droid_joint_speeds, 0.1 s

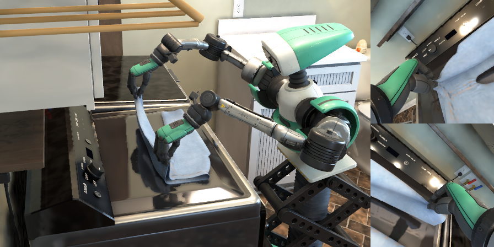R joints 132 49 -95 96 -103 72 -131, 627 -187 1085, 16 1 -99, 99 1 16, 0, tips 15 43 125, 20 55 126, 2 49 125, -13 47 121, -27 48 109. L joints 126 57 -94 103 72 -70 50, 620 218 1039, 15 0 -99, -99 0 -15, 0, tips 16 -39 125, 22 -51 126, 8 -50 126, -13 -47 122, -28 -49 109. Torso joints 163. Base. Camera 892 1421 1734, -24 -87 -43, -96 26 1

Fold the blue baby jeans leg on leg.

[0.02, -0.01, 0.00, 0.02, -0.03, 0.02, 0.01, 1.00, 0.000, 0.000, 0.000, 0.000, 0.000, 0.000, 0.000, 0.000, 0.000, 0.000, 0.000, 0.000, 0.000, 0.000, 0.000, 0.01, 0.05, 0.01, 0.11, -0.08, 0.01, 0.07, 1.00, 0.000, 0.000, 0.000, 0.000, 0.000, 0.000, 0.000, 0.000, 0.000, 0.000, 0.000, 0.000, 0.000, 0.000, 0.000, -0.002, 0.000, 0.000, 0.00]
